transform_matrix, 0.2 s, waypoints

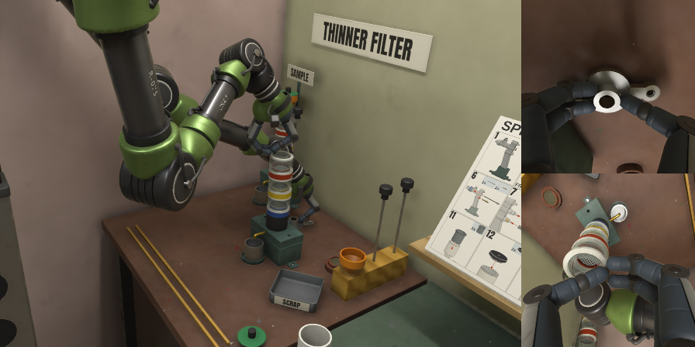R 498 -17 275, 6 6 -100, -90 44 -3, 0, tips 0 -9 129, 12 7 130, -12 7 130. L 640 40 15, 0 0 -100, 91 -42 0, 24, tips 0 21 130, 12 -20 131, -12 -20 131. Base. Camera -112 -847 695, 52 74 -42, 83 -56 5
right matrix: -0.435 -0.899 0.058 0.498 -0.897 0.438 0.058 -0.017 -0.078 -0.027 -0.997 0.275; gripper: 0.000; thumb: 0.000 -0.009 0.129; index: 0.012 0.007 0.130; middle: -0.012 0.007 0.130
left matrix: 0.424 0.906 -0.001 0.640 0.906 -0.424 0.002 0.040 0.001 -0.001 -1.000 0.015; gripper: 0.024; thumb: 0.000 0.021 0.130; index: 0.012 -0.020 0.131; middle: -0.012 -0.020 0.131
base: 0.000 0.000 0.000

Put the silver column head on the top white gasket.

right matrix: -0.435 -0.899 0.058 0.498 -0.897 0.438 0.058 -0.018 -0.078 -0.026 -0.997 0.275; gripper: 0.013; thumb: 0.000 -0.016 0.129; index: 0.012 0.015 0.130; middle: -0.012 0.015 0.130
left matrix: 0.424 0.906 -0.001 0.640 0.906 -0.424 0.002 0.040 0.002 -0.002 -1.000 0.014; gripper: 0.017; thumb: 0.000 0.019 0.130; index: 0.012 -0.015 0.131; middle: -0.012 -0.017 0.131
